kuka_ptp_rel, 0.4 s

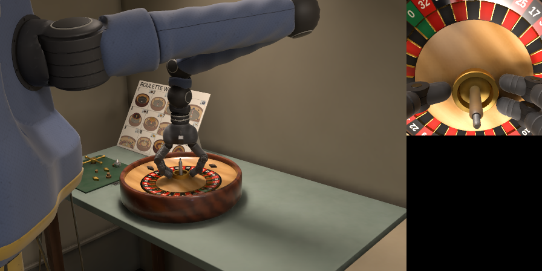R joints 101 53 -122 123 -67 -6 54, 594 -304 76, -2 2 -100, -22 97 2, 54, tips 0 -39 164, 15 38 165, -15 38 165. Torso joints 757. Base. Camera -903 -731 716, 93 22 -31, 22 -98 -3

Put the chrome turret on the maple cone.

PTP_REL {A1 1.77, A2 0.22, A3 -0.44, A4 0.78, A5 -0.43, A6 1.08, A7 0.50}
GRIP(48.2)
SET_thumb({thumb_x 0.0, thumb_y 5.0, thumb_z -4.4})
SET_index({index_x 0.0, index_y -4.5, index_z -4.7})
SET_middle({middle_x 0.0, middle_y -5.4, middle_z -4.6})
SET_torso({t1 1.3})
